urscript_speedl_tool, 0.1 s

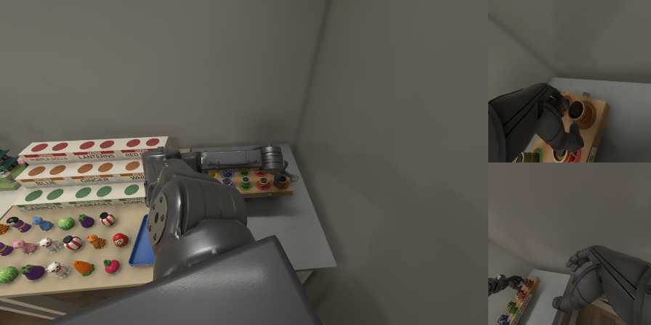R 242 479 5, -42 14 90, 89 25 38, 55, tips 12 6 104, 20 73 106, 6 73 105, -9 34 55, -18 32 50. L 134 546 476, 1 100 1, -47 1 -88, 19, tips 14 -18 90, 13 -62 95, 5 -36 62, -8 -34 56, -18 -33 50. Base. Head 69 44. Camera 625, 0 69 72, 100 0 0

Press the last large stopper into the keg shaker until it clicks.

speedl(in_tool([0.000, -0.003, -0.001, 0.00, 0.00, 0.00]), a=5) # right
rq_move(82) # right
set_thumb([0.000, 0.000, 0.000]) # right
set_index([0.000, 0.000, 0.000]) # right
set_middle([0.000, 0.000, 0.000]) # right
set_ring([0.000, 0.000, 0.000]) # right
set_little([0.000, 0.000, 0.000]) # right
speedl(in_tool([-0.165, 0.036, -0.157, 0.49, 0.02, 0.00]), a=5) # left
rq_move(195) # left
set_thumb([0.000, 0.000, 0.000]) # left
set_index([-0.003, 0.003, -0.024]) # left
set_middle([0.000, 0.000, 0.000]) # left
set_ring([0.000, 0.000, 0.000]) # left
set_little([0.000, 0.000, 0.000]) # left
set_base([0.000, 0.000, 0.00])
set_head([0.00, 0.00])
